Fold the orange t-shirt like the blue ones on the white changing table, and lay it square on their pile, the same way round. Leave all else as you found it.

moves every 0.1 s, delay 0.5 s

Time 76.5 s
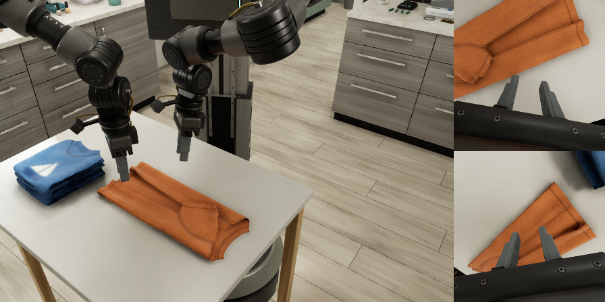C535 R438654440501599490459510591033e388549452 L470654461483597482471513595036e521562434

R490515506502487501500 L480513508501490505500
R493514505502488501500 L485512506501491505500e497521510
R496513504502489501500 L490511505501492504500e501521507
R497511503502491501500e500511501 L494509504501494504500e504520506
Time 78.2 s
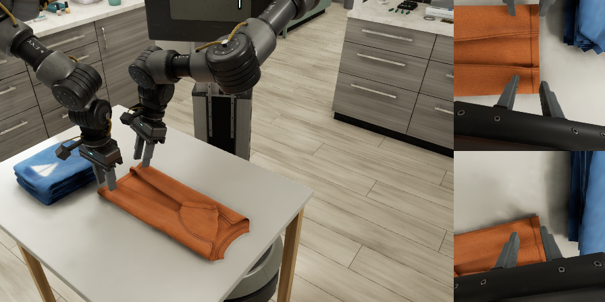C535 R425668447500600500421500561036e378561458 L443667471474594479438500578036e507584448

hold
L500502500
hold
hold
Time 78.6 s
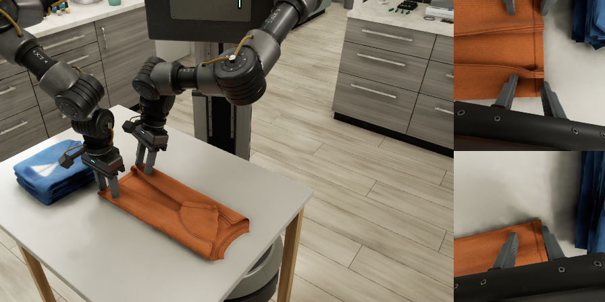C535 R425674446500600500420500561040e379565458 L444673470474594479438500578040e511592450

hold
R501503499 L501502499
R503503498500501500491 L502502497500500500492
R504502498 L503501496
R504502497500500500490 L504501495500500500490
R504503497500500500494 L504502495
R504502497500500499490 L503502496500500500490
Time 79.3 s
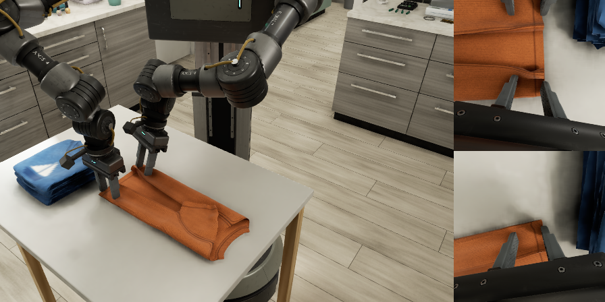C535 R426674447500600500420500561040e380565458 L444673470474594479438500578040e511594451

R504502497 L503501496
R503503497500500500490 L503501496500500500490
R504502497500500500490 L503501496500500500490
R503502498 L503501496
